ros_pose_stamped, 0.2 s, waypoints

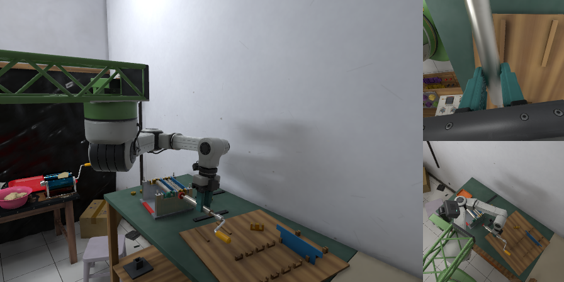R 619 -92 132, -12 1 -99, 99 -7 -12, 24. Base. Camera -2 -701 569, 72 67 -21, 69 -73 4
pose: {position: {x: 0.6187, y: -0.0918, z: 0.1320}, orientation: {x: -0.731, y: -0.679, z: 0.041, w: 0.044}}
gripper: {position: 0.0244}
base: {forward: 0.0000, left: 0.0000, turn_left: 0.000}

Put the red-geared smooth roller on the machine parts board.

pose: {position: {x: 0.6036, y: -0.1356, z: 0.1045}, orientation: {x: -0.724, y: -0.684, z: 0.063, w: 0.064}}
gripper: {position: 0.0000}
